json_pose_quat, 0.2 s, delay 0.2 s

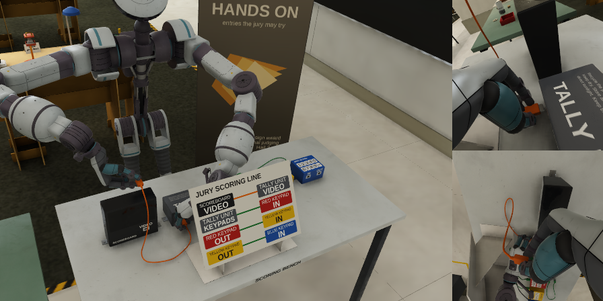R 691 -262 313, 47 85 -22, -13 -18 -98, 0, tips 23 43 153, 24 71 155, 9 55 82. L 717 -83 50, -23 -5 -97, -13 99 -2, 12, tips 20 -39 154, 30 -74 155, 5 -69 155. Base. Camera 1810 -552 1268, -70 41 -58, 47 88 6
{"right": {"position": [0.691, -0.262, 0.313], "rotation": [0.607, -0.752, 0.208, -0.148], "gripper": 0.000, "thumb": [0.023, 0.043, 0.153], "index": [0.024, 0.071, 0.155], "middle": [0.009, 0.055, 0.082]}, "left": {"position": [0.717, -0.083, 0.050], "rotation": [0.116, 0.064, -0.991, 0.018], "gripper": 0.012, "thumb": [0.020, -0.039, 0.154], "index": [0.030, -0.074, 0.155], "middle": [0.005, -0.069, 0.155]}, "base": [0.000, 0.000, 0.000]}

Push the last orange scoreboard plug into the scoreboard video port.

{"right": {"position": [0.692, -0.262, 0.312], "thumb": [0.023, 0.047, 0.152], "index": [0.024, 0.067, 0.153]}, "left": {"position": [0.719, -0.082, 0.050], "gripper": 0.000, "thumb": [0.023, -0.059, 0.148], "index": [0.029, -0.059, 0.150], "middle": [0.006, -0.061, 0.151]}}
